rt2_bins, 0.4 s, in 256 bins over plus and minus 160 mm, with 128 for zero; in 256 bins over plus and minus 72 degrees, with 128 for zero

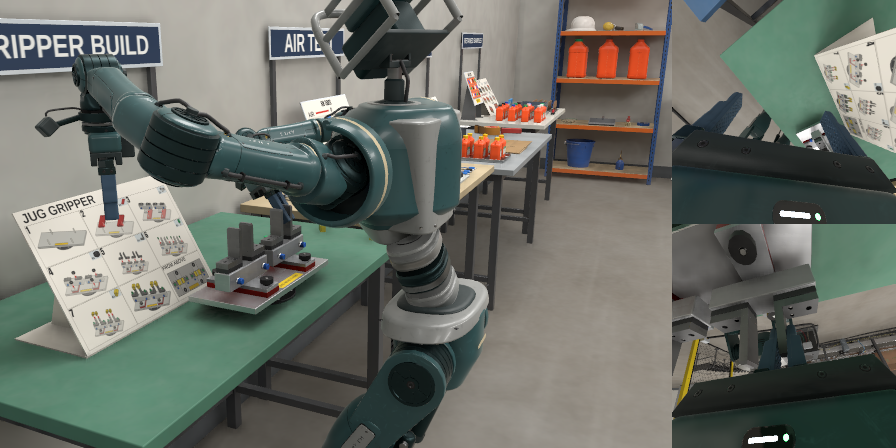R 362 -173 160, -55 -1 -84, 0 -100 1, 10. L 381 383 316, 0 0 -100, 71 -71 0, 110. Base. Camera -408 1186 578, 41 -87 -27, -91 -43 0

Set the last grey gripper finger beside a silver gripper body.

0 128 128 128 128 128 128 205 128 128 128 128 128 128 0 128 128 128
